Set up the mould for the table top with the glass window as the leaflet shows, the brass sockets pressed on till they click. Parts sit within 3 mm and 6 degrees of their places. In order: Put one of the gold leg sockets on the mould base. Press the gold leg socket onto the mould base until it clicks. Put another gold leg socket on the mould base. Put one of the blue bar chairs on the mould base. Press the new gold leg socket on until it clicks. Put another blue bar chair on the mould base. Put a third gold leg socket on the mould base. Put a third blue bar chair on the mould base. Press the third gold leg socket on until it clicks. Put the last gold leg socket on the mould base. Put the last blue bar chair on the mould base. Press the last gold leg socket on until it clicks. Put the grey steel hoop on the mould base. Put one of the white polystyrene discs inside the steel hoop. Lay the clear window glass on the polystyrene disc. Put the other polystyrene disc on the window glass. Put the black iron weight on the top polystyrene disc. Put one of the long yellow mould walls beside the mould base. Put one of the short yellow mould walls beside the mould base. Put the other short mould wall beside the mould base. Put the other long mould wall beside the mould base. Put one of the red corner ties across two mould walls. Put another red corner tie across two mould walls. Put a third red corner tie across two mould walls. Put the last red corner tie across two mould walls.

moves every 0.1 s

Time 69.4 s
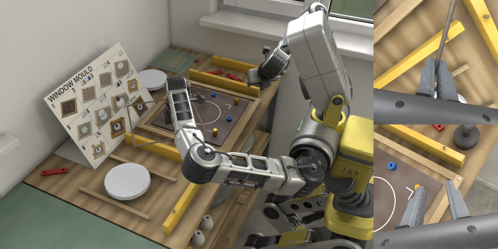C540 R562714567484576563597501524031e614656587 L489721496501600502515502401006e504677423

L518503552503530501500e498500543
L518504552503529501500e501500544
R500500499 L518506551502528500500
L518511550502525500500
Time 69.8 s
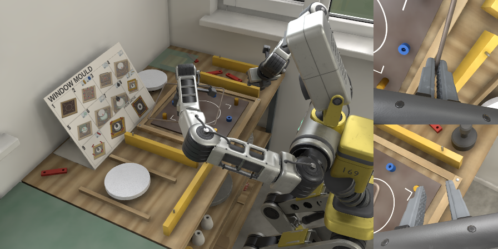C540 R562714567485576563597500523031e614656587 L498723517502600503473503404006e504677442

L515519543502521501500
L511526531502516501500
L506523518502510500500
L502512507
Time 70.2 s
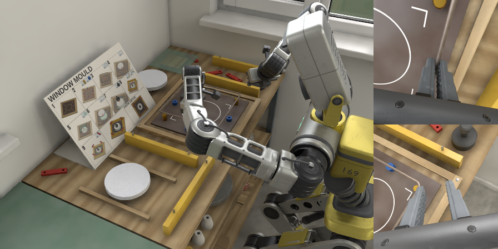C540 R562714567485576563597500523031e614656587 L502733529503600504454505411006e506683455

R500500500 L500502501501501500500
hold
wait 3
R501499499
L500499500502500500500
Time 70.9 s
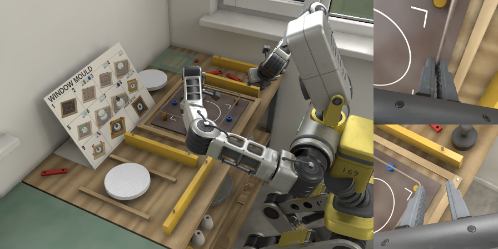C540 R562714566485576563597500523031e614656587 L502733529502600504453504412006e506683455

hold
hold
L500500501
L500501501
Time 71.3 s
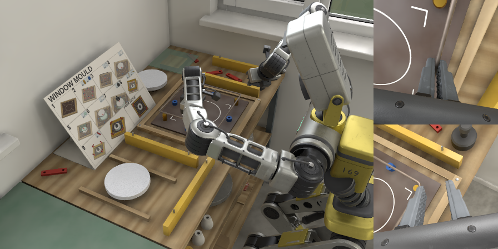C540 R562714566485576563597500523031e614656586 L502733529502600505453505412006e506683455

L501506501
L501512501501499499500
L500514501
L500513500
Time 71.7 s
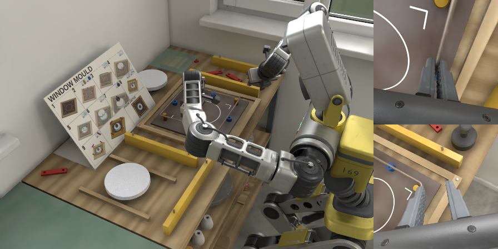C540 R562714566485576563597500523031e614656586 L502738529503600505454506411006e505685455

L500510500
L500510500
L500509501
L500506501
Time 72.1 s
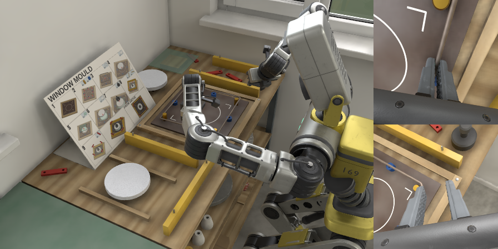C540 R562714566485576563597500523031e614656586 L502741529503600505454506411006e505687454

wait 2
L500503500
hold
L500503501
L499503502
L499503503
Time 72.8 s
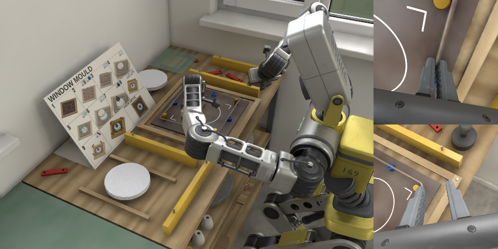C540 R562714566485576563597500523031e614656586 L502741529503600505454506411005e505687454

hold
L499503501
hold
hold
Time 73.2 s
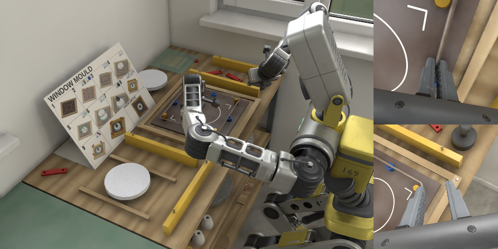C540 R562714566485576563597500523031e614656587 L502741530503600506454506411005e505687455

L501503499
L501503498
hold
hold
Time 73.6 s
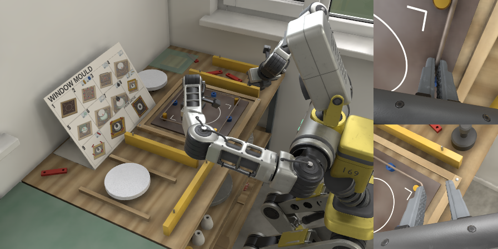C540 R562714566485576563597500523031e614656587 L502741529502600506454506411005e505687454

hold
R499500500500500500517 L500503499499500499513
hold
hold
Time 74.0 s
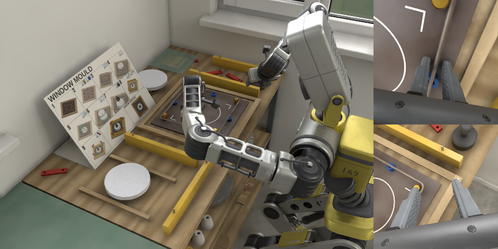C540 R562714566485576563597500523048e614656586 L502742529503600505454506411018e505688454

L501499500500500500500
R494501504500500501500 L499492499
R481502510499500504500 L497478496500499500500
R469504516496500507500 L489471487500495500500
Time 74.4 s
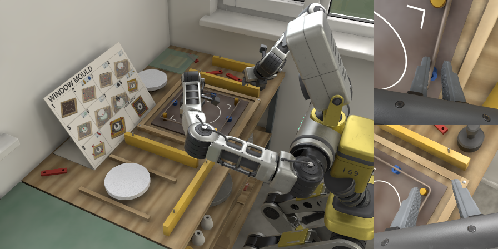C540 R556715569482576562597504523048e613657587 L501736528503600505455506411018e505686454

R460505521495501509500 L478474474500491500500
R455505523494501511500e497513508 L469480463499488500500
R453505523493501513500e497513508 L466485459500486500500
R453505524492501514500e497515508 L467488461500487500500
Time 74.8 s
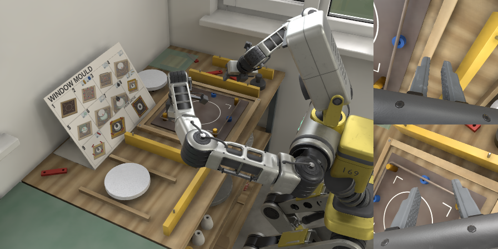C540 R540716578472578556596520520048e612663591 L490728515502600505470506405018e503682442

R453505523491501515500e496516508 L470491465500490500500
R454505522490501515500e495516507 L479494474499494500500
R456504521489501515500e495516507 L490497488
R457504521489501515500e494515505
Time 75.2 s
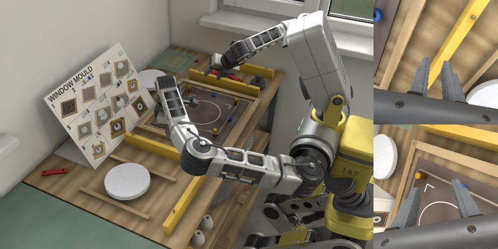C540 R519719589455578544589544513048e609669594 L481725504501600505479505402018e502681434

R457504521488501514500 L500500500
R456504520488501513500
R455503520488501513500 L500500500
R454504521488501513500
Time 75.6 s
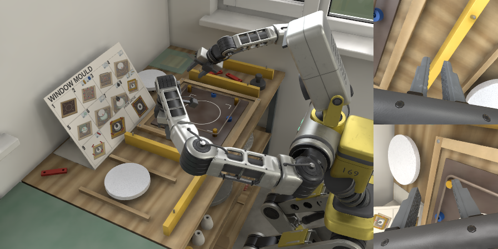C540 R503721597443575534581559504048e604676595 L481725504501600505479505402018e502681434

R454504522487501513500e479515497
R453505522487500512500
R453506522489500510500
R458511520490500508500
